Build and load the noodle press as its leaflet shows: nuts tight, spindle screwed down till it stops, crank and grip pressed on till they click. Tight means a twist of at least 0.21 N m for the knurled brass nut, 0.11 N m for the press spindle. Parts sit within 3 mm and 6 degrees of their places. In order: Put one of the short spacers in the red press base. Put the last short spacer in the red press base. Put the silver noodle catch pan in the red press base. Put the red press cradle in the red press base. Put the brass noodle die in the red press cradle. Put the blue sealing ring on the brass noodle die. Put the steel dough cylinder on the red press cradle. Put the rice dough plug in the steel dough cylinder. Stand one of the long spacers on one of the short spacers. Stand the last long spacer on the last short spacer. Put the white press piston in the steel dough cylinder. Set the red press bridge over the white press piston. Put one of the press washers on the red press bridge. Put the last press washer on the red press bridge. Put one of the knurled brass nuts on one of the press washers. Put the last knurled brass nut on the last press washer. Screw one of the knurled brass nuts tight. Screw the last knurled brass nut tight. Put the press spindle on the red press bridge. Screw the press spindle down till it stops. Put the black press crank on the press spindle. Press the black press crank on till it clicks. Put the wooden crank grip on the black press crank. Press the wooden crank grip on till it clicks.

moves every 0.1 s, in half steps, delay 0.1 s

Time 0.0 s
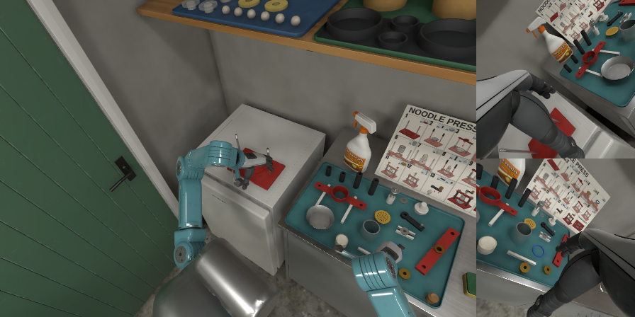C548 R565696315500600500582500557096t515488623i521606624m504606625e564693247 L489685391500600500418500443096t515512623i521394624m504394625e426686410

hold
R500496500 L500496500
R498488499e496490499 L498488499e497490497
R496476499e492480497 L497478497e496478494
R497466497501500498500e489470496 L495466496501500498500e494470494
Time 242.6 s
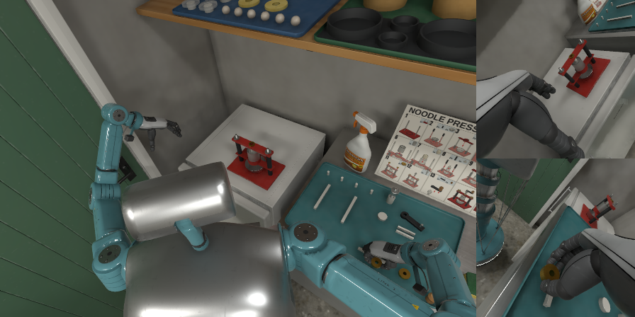C548 R576727328501600500425501566024t515526624i524565625m507565625e565643262 L403674438500600500415500447096t515512623i521394624m504394625e359672378

R451452564
R437464580
R432472587
R432474589
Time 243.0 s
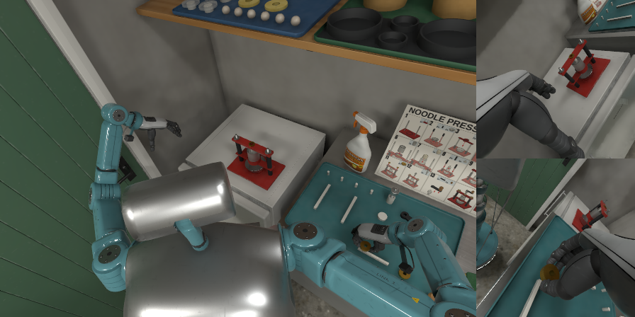C548 R565718342501600499425501566024t515526624i524565625m507565625e570638269 L402674438500600500415500447096t515512623i521394624m504394625e359672378

R433474591
R431476591e548484582
R431476591e547486590
R431476591
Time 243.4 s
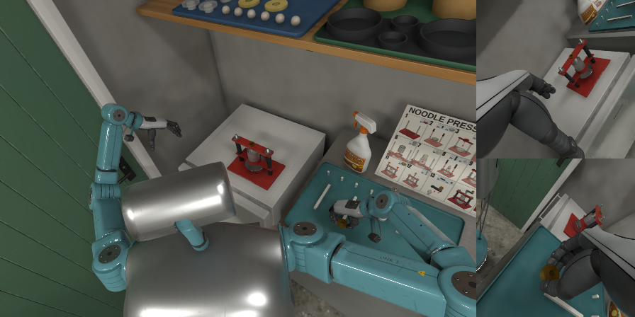C548 R551713361501600499425502566024t515526624i524565625m507565625e581635286 L403674438500600500415500447096t515512623i521394624m504394625e359672378

R431474591
R431476591
R431476591
R432476589502498501500
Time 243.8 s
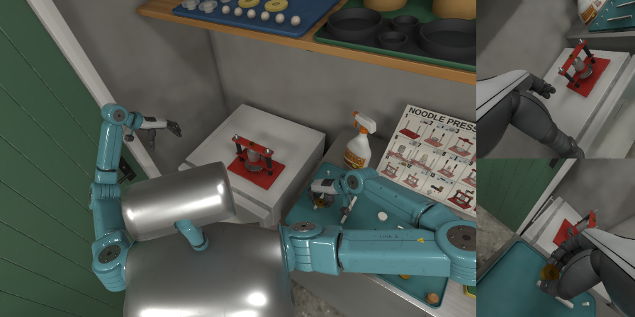C548 R537708379501600499425502566024t515526624i524565625m507565625e589640308 L402674438500600500415500447096t515512623i521394624m504394625e359671378

R432474589502500501500
R431474591
R431474591t502517495e473636641
R431474591e450608639
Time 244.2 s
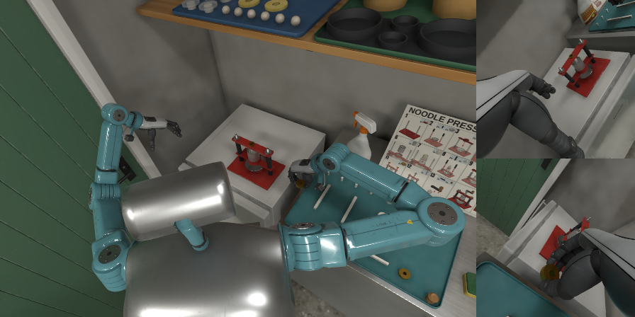C548 R523702398501600499425501566024t515526624i524565625m506565625e589667336 L403674438500600500415500447096t515512623i521394624m504394625e359672378

R429472590
R428474587
R430476588
R430476588
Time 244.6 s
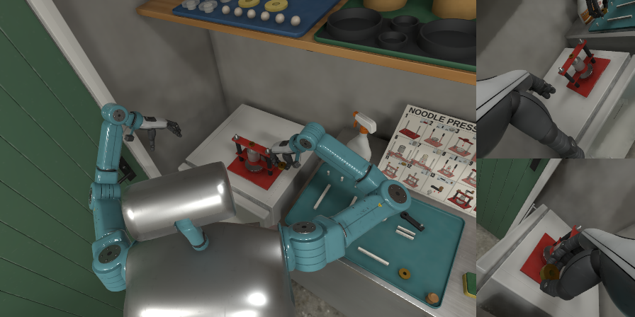C548 R508697417501600499425501566023t515526624i524565625m507565625e574678362 L402674438500600500415500447096t515512623i521394624m504394625e359672378

R430474588
R432474589
R432476589
R432476589
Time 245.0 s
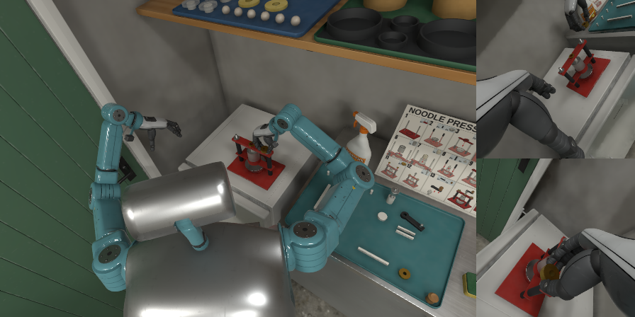C548 R494692435501600499425502566023t515526624i524565625m507565625e556676379 L402674438500600500415500447096t515512623i521394624m504394625e359672378

R432476589
R432476589
R431476591504500501500
R437484586
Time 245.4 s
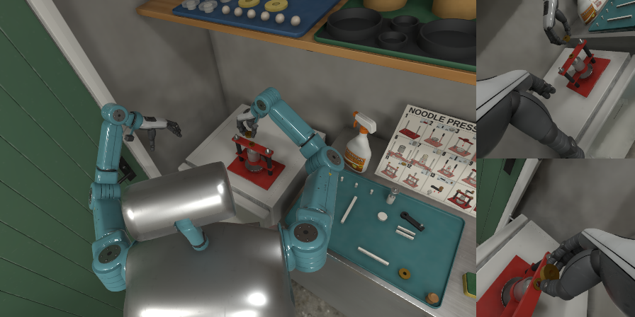C548 R479687454501600498425502566023t515526624i524565625m507565625e535667390 L403674438500600500415500447096t515512623i521394624m504394625e359672378

R444500578
R458522562
R473546542
R488560523
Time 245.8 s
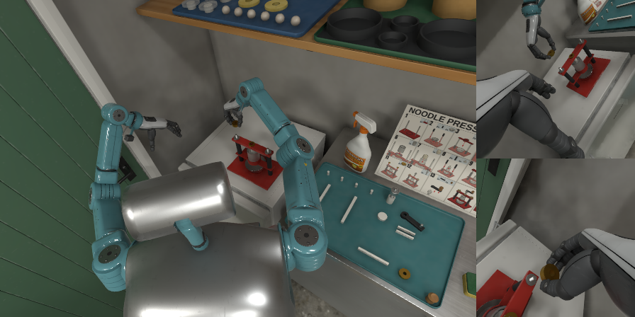C548 R468688468501600499425501566023t515526624i524565625m507565625e516661393 L402674438500600500415500447096t515512623i521394624m504394625e359672378

R498562512
R501550504
R501534503
R502518501
